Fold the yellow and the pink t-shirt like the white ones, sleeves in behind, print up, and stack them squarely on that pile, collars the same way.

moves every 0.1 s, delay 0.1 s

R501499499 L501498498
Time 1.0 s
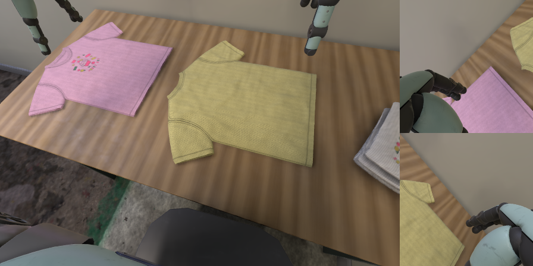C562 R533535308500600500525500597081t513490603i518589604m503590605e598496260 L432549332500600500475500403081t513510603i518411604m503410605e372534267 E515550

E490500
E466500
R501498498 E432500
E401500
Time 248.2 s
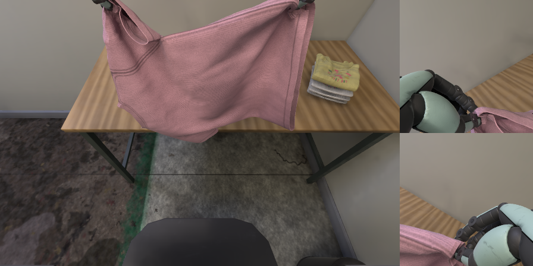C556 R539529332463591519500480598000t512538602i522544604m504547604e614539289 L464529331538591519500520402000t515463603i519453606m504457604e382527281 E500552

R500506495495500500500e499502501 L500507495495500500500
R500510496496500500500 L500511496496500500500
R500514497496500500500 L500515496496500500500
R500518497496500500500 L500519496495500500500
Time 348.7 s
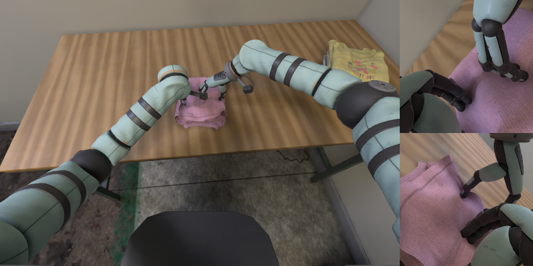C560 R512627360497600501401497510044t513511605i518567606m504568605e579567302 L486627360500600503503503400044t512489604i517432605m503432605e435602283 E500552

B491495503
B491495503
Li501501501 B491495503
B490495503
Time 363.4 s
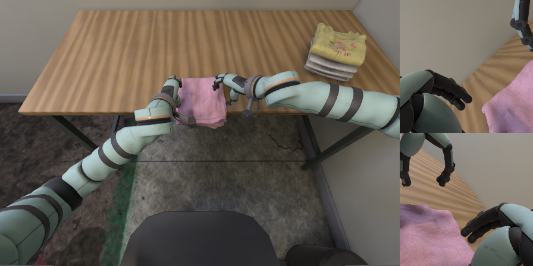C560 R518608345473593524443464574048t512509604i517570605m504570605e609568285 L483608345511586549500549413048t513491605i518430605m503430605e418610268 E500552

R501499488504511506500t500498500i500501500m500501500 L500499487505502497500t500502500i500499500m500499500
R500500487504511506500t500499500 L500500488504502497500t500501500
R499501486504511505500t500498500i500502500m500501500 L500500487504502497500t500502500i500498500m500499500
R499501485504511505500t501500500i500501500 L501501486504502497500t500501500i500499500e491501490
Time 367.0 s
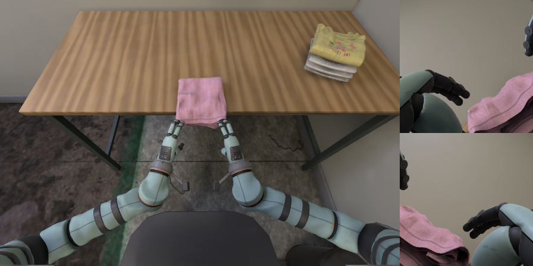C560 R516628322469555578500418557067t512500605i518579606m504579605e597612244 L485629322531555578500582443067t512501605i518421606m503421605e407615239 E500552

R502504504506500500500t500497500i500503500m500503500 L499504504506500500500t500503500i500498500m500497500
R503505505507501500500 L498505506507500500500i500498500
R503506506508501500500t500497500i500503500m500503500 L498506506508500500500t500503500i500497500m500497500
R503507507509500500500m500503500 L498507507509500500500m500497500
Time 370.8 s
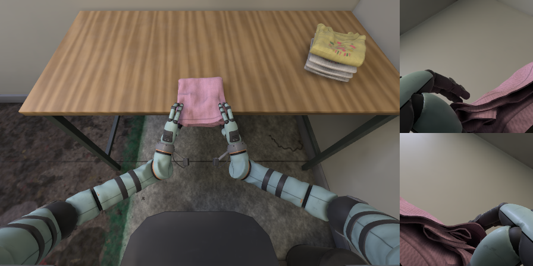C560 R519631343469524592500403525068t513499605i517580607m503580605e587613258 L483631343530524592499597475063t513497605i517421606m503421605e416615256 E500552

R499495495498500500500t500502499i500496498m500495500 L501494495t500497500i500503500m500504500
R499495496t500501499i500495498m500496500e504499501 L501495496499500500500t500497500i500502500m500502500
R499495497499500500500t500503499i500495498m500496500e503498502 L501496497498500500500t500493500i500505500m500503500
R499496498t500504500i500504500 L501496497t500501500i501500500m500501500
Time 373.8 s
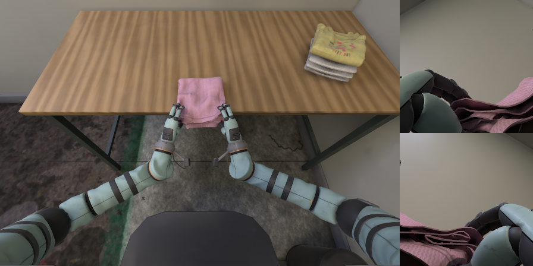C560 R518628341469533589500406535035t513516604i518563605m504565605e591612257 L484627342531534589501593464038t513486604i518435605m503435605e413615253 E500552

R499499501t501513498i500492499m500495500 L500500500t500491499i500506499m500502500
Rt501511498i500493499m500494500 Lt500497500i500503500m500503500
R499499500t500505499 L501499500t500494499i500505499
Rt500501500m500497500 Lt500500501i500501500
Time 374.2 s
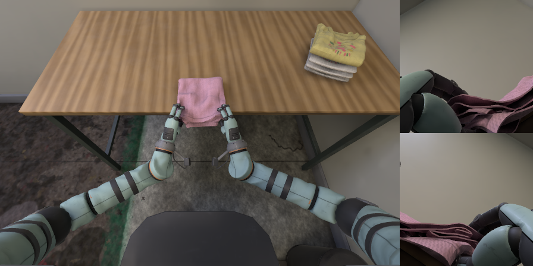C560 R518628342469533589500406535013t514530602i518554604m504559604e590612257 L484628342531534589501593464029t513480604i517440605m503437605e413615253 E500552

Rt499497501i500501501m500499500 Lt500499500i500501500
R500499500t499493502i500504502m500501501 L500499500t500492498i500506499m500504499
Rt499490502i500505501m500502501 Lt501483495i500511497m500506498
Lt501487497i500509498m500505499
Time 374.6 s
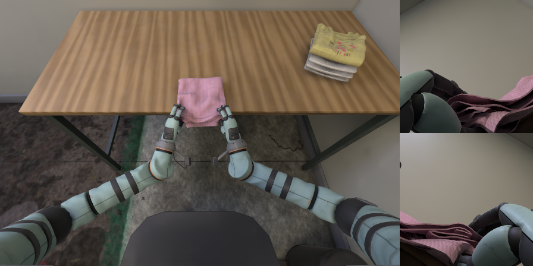C560 R517628342469533589500406535015t513528603i518554605m504557605e590612257 L485628342531534589501593464024t513478604i517443605m504440605e414615253 E500552

Lt500495499i500503500m500503500
Rt500501500 Lt500500501
R500499499t500506500i500498500m500498500 L500499499t500501501
R500500498t501511498i500494499m500497499 L500500499t500499500i500502500m500502500
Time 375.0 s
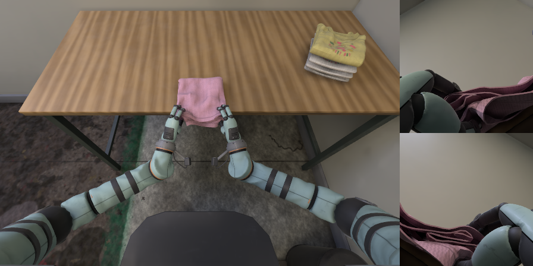C560 R517628342469533589500406535024t513521604i518558605m504558605e590612257 L485628342531534589501593464009t514468602i518449604m504445604e414615253 E500552

Rt501517495i499489497m500494498 L500501498t500497499i500503499m500503500
R500501499t502523491i499485495m500491497 Lt500495499i500505499m500503500
R500501499t502519492i499487496 L500500499t501489497i500508498m500505499
R500501498t502517492i500487496m500494498 L500501499t501486495i499510497m500505498
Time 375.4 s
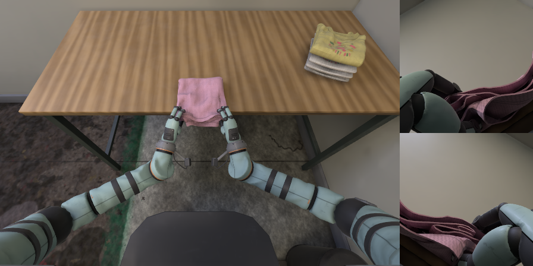C560 R517629342469533589500406535006t514533602i517551604m504553604e590612257 L485629342531534589501593464007t514468602i518450604m504447604e414615253 E500552

R500501498t502519491i500486495m500494498 L500501498t502482492i499513495m500507498
Ri500485494
R500500499t502518492i499486495 Lt501485493i500512495
Rt502519491i499485494m500494498 L500499499t501482492i500514495m500506498
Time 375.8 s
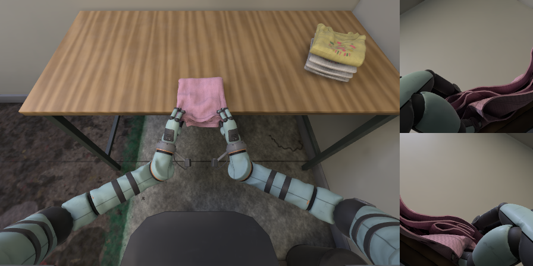C560 R517630342469533589500406535005t514534602i518551604m503550603e590612257 L485630342531534589501593464004t514467603i517450604m503450604e414615253 E500552

Rt502521490i499484494m500493498 Lt502480491i499516494
Lm501507497
Ri499483494 L499499499t502479490i499517493m501508497
Rt502522489m501493497 Lt502478490i501518493
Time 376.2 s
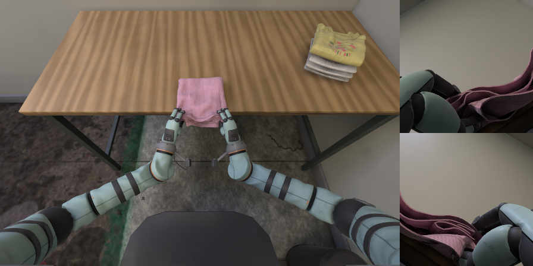C560 R517630342469533589500406535004t514534603i517551604m503550604e589612257 L485630342531534589501593464004t514467603i516450605m503450604e414615253 E500552

Ri500483493 L500499499t503478489
R500499499 Lt503477489
Rm500493497 Lm500508497
Li503518492
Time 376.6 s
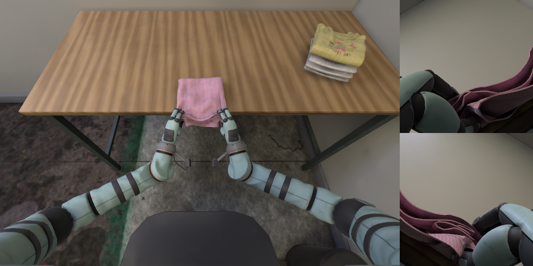C560 R517630342469533589500406535004t514533603i517551605m504549604e589612257 L485630342531534589501593464003t513467603i513451605m504451604e414615253 E500552

Ri499483493 Lt503476488
Rt502523489
Li498519492
hold
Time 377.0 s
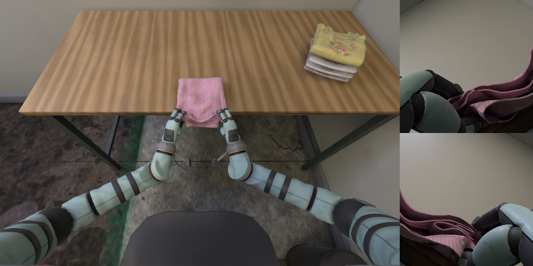C560 R517630342469533589500406535004t514533603i518551605m503549604e589612257 L485630342531534589501593464003t515467603i520451605m503452605e414615253 E500552

Ri499482493
Rm501492497 Lt503475488i501519491m501508496
hold
hold
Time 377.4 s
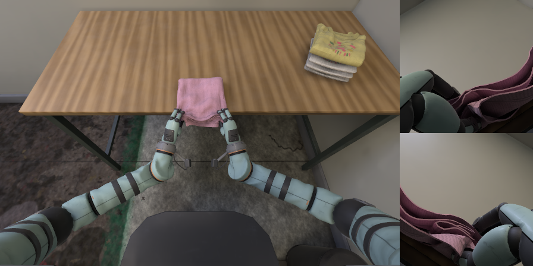C560 R517630342469533589500406535004t514533603i516551605m503549604e589612257 L485630342531534589501593464003t513467603i515451605m503452605e414615253 E500552

Rt502524488 Lm500509496
hold
hold
Li497519491
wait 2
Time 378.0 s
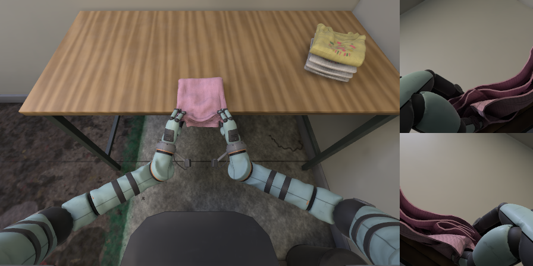C560 R517630342469533589500406535004t513533603i515551605m504549605e589612257 L485630342531534589501593464003t515467604i519452606m503452605e414615253 E500552

hold
R500497500499500500500 L500497500
R500496500 L500496501499500500500
R500494501498500500500 L500494501498500500500
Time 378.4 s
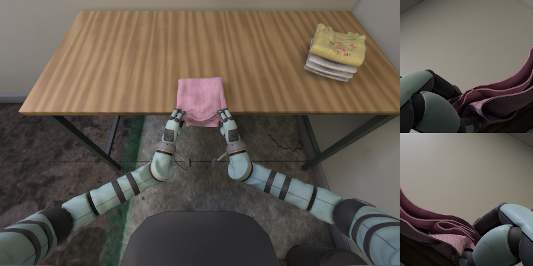C560 R517630342469533589500406535004t513533603i515551605m504549605e590612257 L485630342531534589501593464003t514467604i517451605m503452605e414615253 E500552

R500492502497500500500 L500492502497500500500
R500489503496500500500 L499489503496500500500
R500487503496500500500 L500487503496500500500e495497504
R500485503495500499500 L500485503496500500500
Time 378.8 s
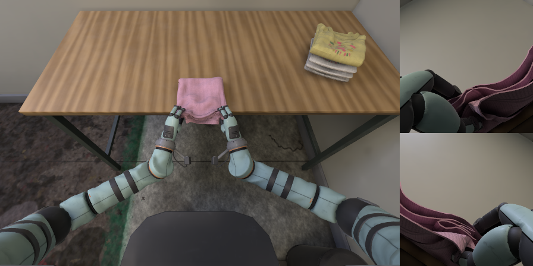C560 R517628343469537588500408539004t513533603i515551605m504549604e591611257 L485627343531537587500592461003t514467604i517451606m503453605e413615253 E500552

R500484504495500499500 L500484503495500500500
R500483504495500500500 L500483504495500500500
R500482504494500500500i501482492 L500482505495500500500
R500482505494500500500e505493509 L500482504494500500500
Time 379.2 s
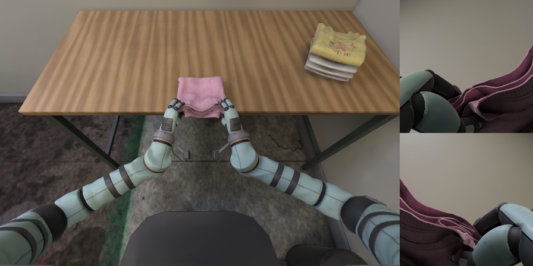C560 R517622344469544585500411546004t513533603i515551605m504549604e593610258 L485622344531544584500589454003t514467604i517451605m503453605e411613254 E500552

R500482504494500500500t503524488 L500482504494500500500
R500482503494500500500 L500483504494500500500
R500482504494500500500 L500482503494500500500
R500482504494500500500 L500482503494500500500
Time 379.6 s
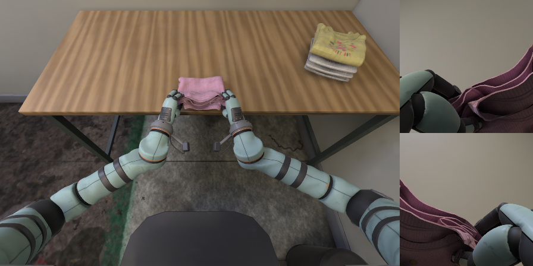C560 R517614347469552579500417555004t513533603i513550605m504548604e595607261 L485614347531552579500583445003t514467604i517451605m503453605e410612257 E500552

R500482503493500500500 L500482503494500500500e496491514
R500480503493500500500 L500480503493500500500e496490517
R500478503492500500500 L500478504492500500500e497490517
R500477504492501500500 L499477504492500500500e499490518
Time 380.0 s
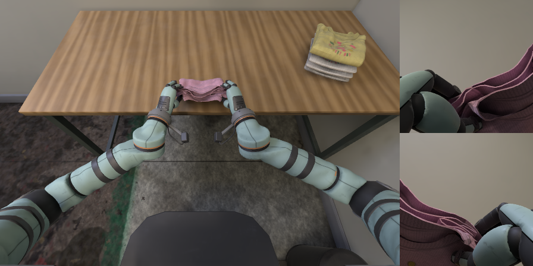C560 R517607348469560573500423563004t513533603i513550605m504548604e597604266 L485607348531560574500578437003t514467604i517452605m503453605e408609262 E500552

R500476504491500500500 L500476503491500500500e500489518
R500476503491500500500 L500476503491500500500e502488519
R499476503491500500500 L500476503491500500500
R499477503491500501500 L500477503491500500500
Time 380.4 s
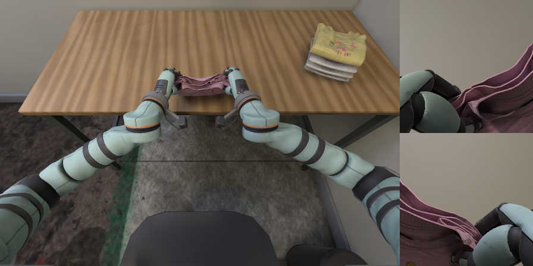C560 R517597350469570565500432573004t513533603i514550605m504548604e597599273 L485597350531569565500569427003t514467604i517452605m503453605e408604270 E500552

R500478503491500501500e498485518 L500478503491500500500
R500479502491500500500 L500479502491500500500t502474487
R500481502492500499500 L501481502492500500500
R500483501492500500500 L501483501492500500500
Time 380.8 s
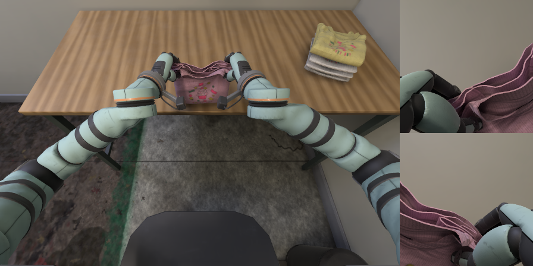C560 R517589351469578555500442582004t513533603i514550604m504548604e596593280 L485588351531578555500558418002t514467604i517452605m503453605e410599277 E500552

R501485500493500500500 L500485500493499500500
R501487499493500500500 L501487498493499500500
R502489497493500500500 L502489496493500500500e506492511
R503489494493499500500 L503490494493500500500
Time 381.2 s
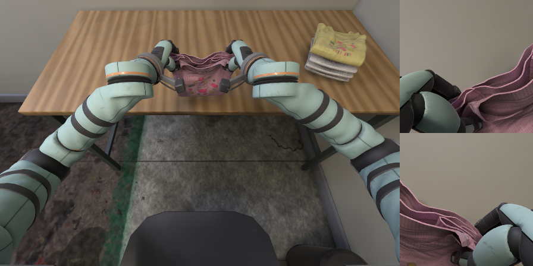C560 R517583352469584546500452588004t513533603i514550604m504548604e594588285 L485583351531583546500548412002t514467604i517452605m503453605e414596283 E500552

R504489491493499499500 L504490491493499500500
R505490489493499499500 L505489488494499500500
R506490488493499500500 L505490486494499500500
R506491487494499500500 L506491485493499500500
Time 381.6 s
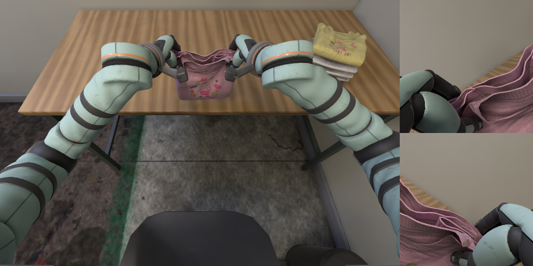C560 R519579349469588537499460592004t513533603i514550604m504548604e595585287 L486579348531587538501540408002t514467604i517452605m503453605e418594286 E500552

R507492487494499500500 L506491486494499500500
R506492487494499500500 L506492486494499500500
R505492487494499500500 L506493486495499500500
R505493488495499500500 L505494487496499500500
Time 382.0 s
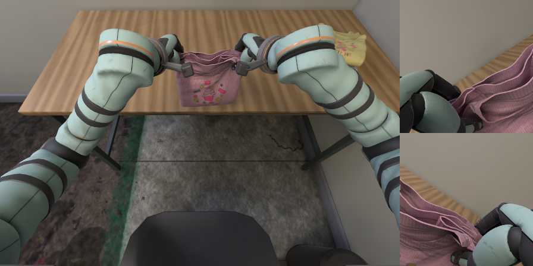C560 R522576343469591527497470595004t513532603i514550604m504548604e597581288 L489576342530591529503530405002t514467604i517452605m503453605e425594289 E500552

R504495490497499500500 L504495489496499500500
R503496493498500500500 L503496492497499500500
R502497495498500500500 L501497494
L500498496499500500500
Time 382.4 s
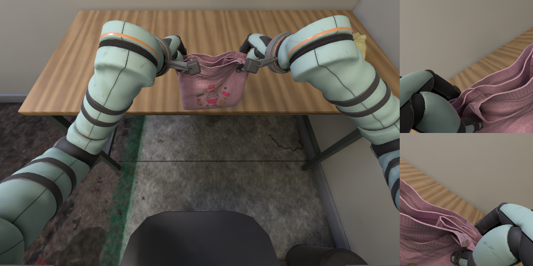C560 R524574339468592522496475597004t513532603i514550604m504548604e600579288 L491574337530592525504525403002t514467604i517452605m503453605e430595290 E500552

hold
hold
hold
hold
